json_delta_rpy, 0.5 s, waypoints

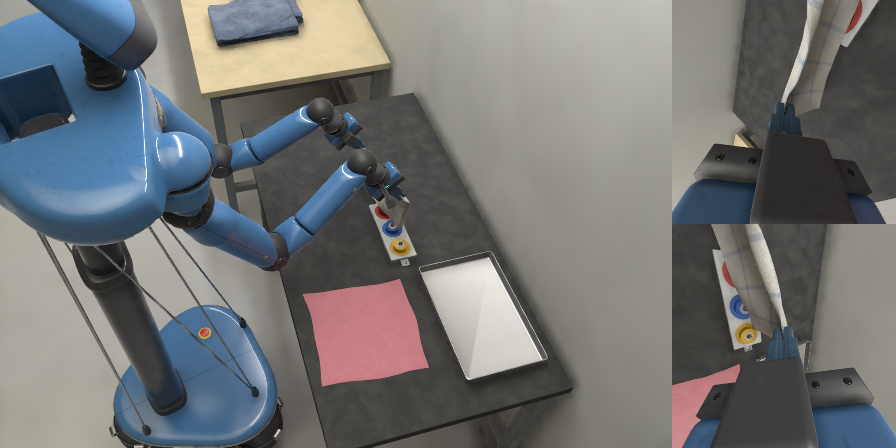R 666 -149 191, 57 0 -82, 82 0 57, 3. L 666 73 189, 58 0 -82, -82 -1 -58, 2. Base. Camera -68 -1062 1508, 31 54 -78, 87 -49 2

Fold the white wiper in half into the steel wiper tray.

{"right": {"position": {"x": 0.7, "y": -5.4, "z": -1.3}, "rotation": {"roll": 0.4, "pitch": 0.0, "yaw": 0.1}, "grip": 0.00}, "left": {"position": {"x": 0.7, "y": -5.5, "z": -0.1}, "rotation": {"roll": 0.4, "pitch": 0.0, "yaw": 0.1}, "grip": 0.01}, "base": {"forward": 4.0, "left": -120.1, "turn_left": -5.7}}
